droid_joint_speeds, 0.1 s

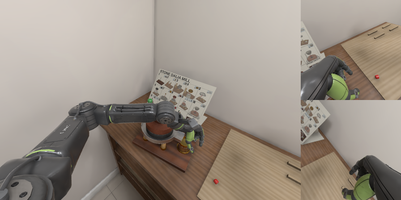R joints 94 61 -70 105 75 -83 38, 519 -282 323, 0 0 -100, 100 9 0, 24, tips 15 20 124, 15 74 125, 6 43 74, -10 40 66, -21 39 59. L joints 69 40 -75 110 67 -54 51, 459 11 157, -21 -38 -90, -89 46 1, 24, tips 15 -20 125, 15 -73 126, 6 -43 74, -10 -40 66, -21 -39 59. Torso joints 450. Base. Head 28 36. Camera 101 40 615, 72 38 -58, 47 -89 0

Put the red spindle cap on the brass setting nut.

[0.01, -0.01, 0.00, -0.01, 0.01, -0.01, 0.00, 0.75, 0.000, 0.000, 0.000, 0.000, 0.000, 0.000, 0.000, 0.000, 0.000, 0.000, 0.000, 0.000, 0.000, 0.000, 0.000, -0.32, -0.47, -0.07, -0.42, 0.06, 0.41, -0.31, 0.75, 0.000, 0.000, 0.000, 0.000, 0.000, 0.000, 0.000, 0.000, 0.000, 0.000, 0.000, 0.000, 0.000, 0.000, 0.000, -0.005, 0.000, 0.000, 0.00, 0.00, 0.00]
